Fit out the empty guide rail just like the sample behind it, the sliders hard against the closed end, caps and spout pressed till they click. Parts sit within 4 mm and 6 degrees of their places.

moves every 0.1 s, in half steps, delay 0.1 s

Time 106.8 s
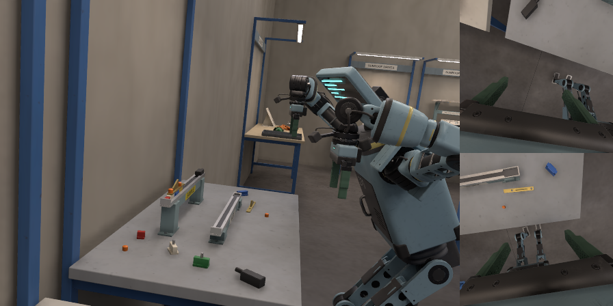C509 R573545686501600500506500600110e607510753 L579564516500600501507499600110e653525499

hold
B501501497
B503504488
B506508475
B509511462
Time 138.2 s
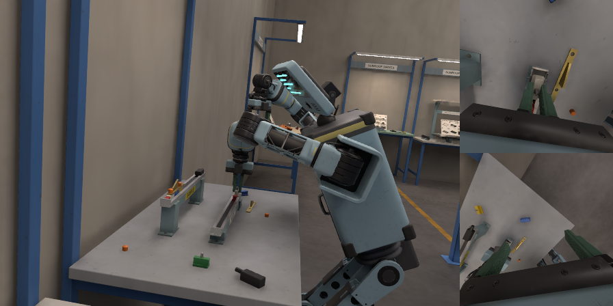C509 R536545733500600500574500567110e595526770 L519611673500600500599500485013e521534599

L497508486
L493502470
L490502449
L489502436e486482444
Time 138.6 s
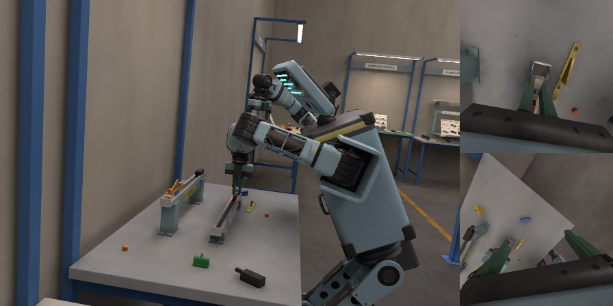C509 R536545733500600500574500567110e595526770 L518612669500600500599500485013e520535596

L487502435
L489502443
L493502467
hold
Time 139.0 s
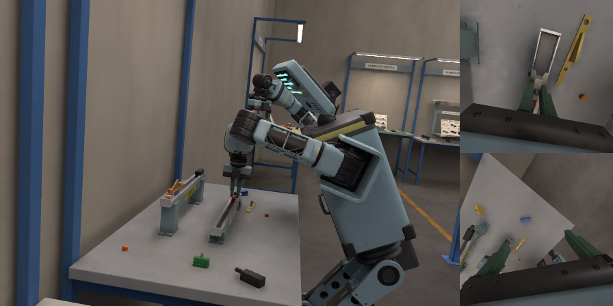C509 R536545733500600500574500567110e595526770 L516612658500600500599500485013e518532584

L498502499
hold
L498502499500500500517
hold
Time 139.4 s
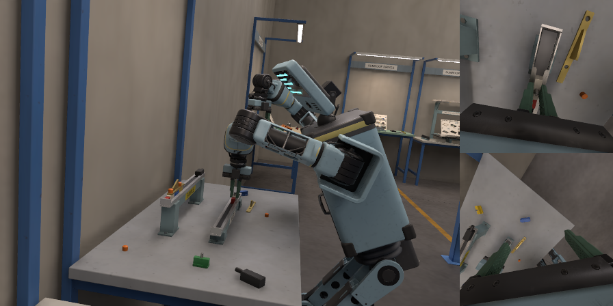C509 R536545733500600500574500567110e595526770 L516612656500600500599500484013e517532583

hold
hold
hold
hold
R496520495500514500460 L500472496
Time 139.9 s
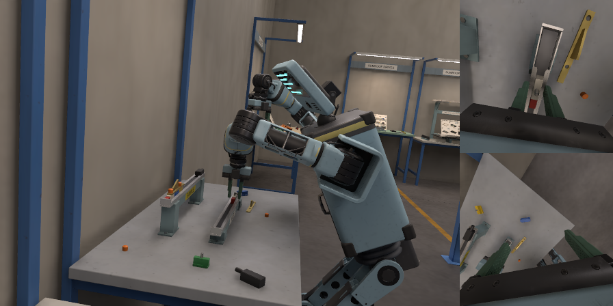C509 R536545733500600500574500567110e595526770 L516613656500600500599500484030e517532583

R494542491500530500460 L498450484
R491566487500546500460 L493450444e504462438
R487582482499558502469 L488464400e503468400
R487592480499566502500 L483470378e507476378
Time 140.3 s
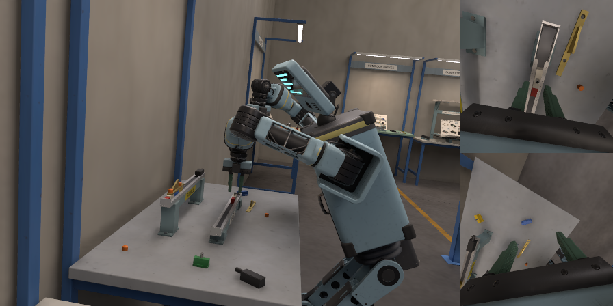C509 R535553732500600500586500551071e595529770 L515605651500600500599500484030e518527577

R485592479500568500500 L482476372e515482377
R486594481500570500500 L484478373e523490375
R486596481499568502500 L484478373e532496376
R487596482499568502500 L485478372e541504377
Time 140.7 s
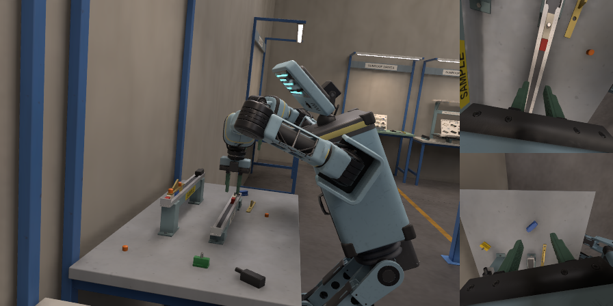C509 R532573727501600500600499503055e594534772 L512599624500600501599500485030e521523550

R486592481499568502500 L485478372e551508380
R487594480499568502500 L484480373e557514389
R486592481500568500500 L482478372e565516395
R487590482500566500500 L482478372
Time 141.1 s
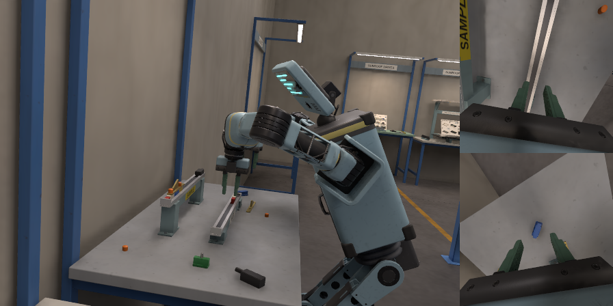C509 R529594723500600500589500454055e590538772 L509594597500600501599500485030e532525524

R489580484501560503500e474512493 L484478373e568550406
R491558487501542503500 L484480373e569550418
R494534494500526500500 L485484376
R497514498500512500500 L489498410
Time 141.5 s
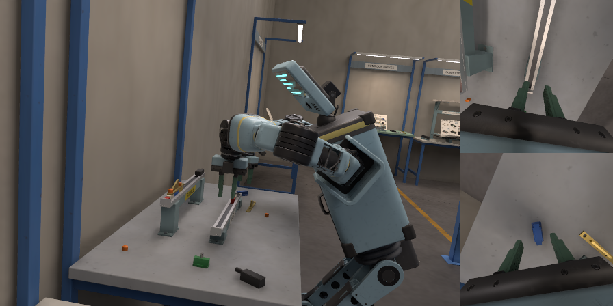C509 R527611720500600500562500421055e584541770 L506590570500600501599500484030e548533504

L494516446
L496516473
hold
hold
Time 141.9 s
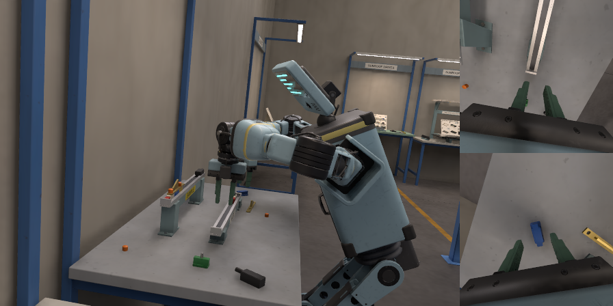C509 R527613720500600500558500418055e583541770 L505591556500600500599500484030e556539498

hold
R499518497
R497536493
R499542494
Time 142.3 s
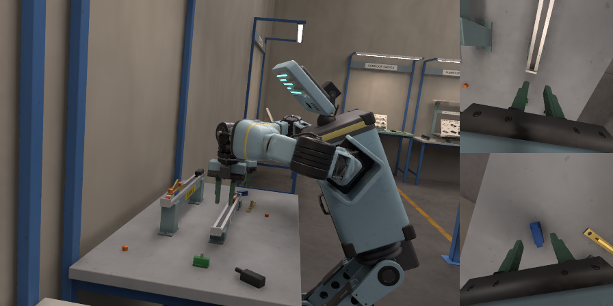C509 R527615719500600501558500418055e583542770 L505591556500600500599500484030e556539498

R499538497
R500522500499500502500
R500506500
R500500500
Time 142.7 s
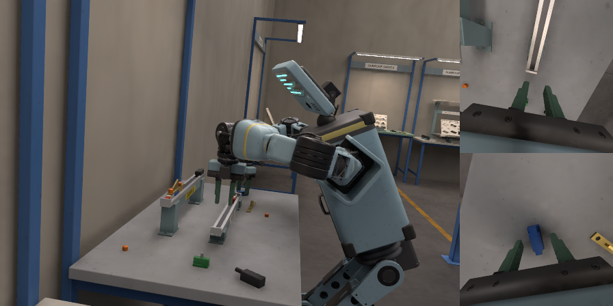C509 R526622719500600500558500418055e581545769 L505591556500600500599500484030e556539498

hold
R500500500498500499460
R500500500498500499460
R500500500500500500460
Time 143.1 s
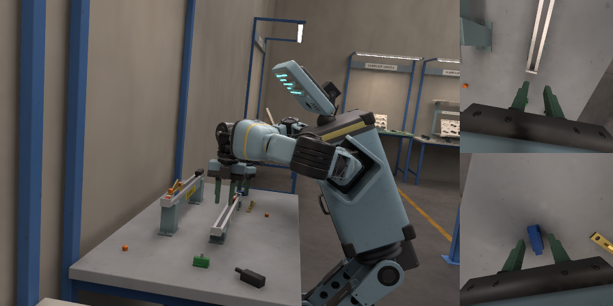C509 R526622719500600499558500418039e581545769 L505591556500600500599500484030e556539498

R500500500502500501468
hold
hold
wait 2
R500474500
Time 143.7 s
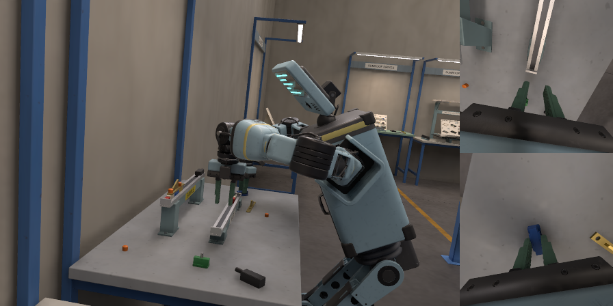C509 R526622719499600500558500418020e581545769 L505591556500600500599500484030e556539498

R500448493500496500500
R493432462500480500500e483464486 L500500500
R484432428501464498500e450454468
R478446401501450498500e428456454
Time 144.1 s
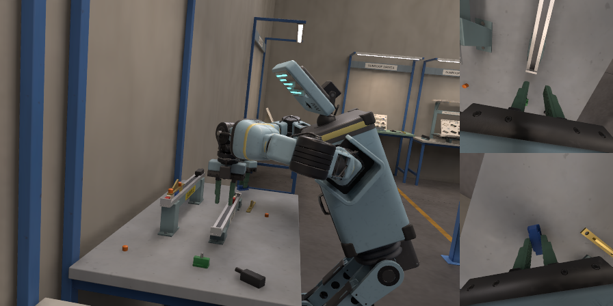C509 R526613715499600500563500422020e580541768 L505591556500600500599500484030e556539498

R476464385499440497500
R476472378498436499500
R477480381498438499500
R480496394499446502500e429488429
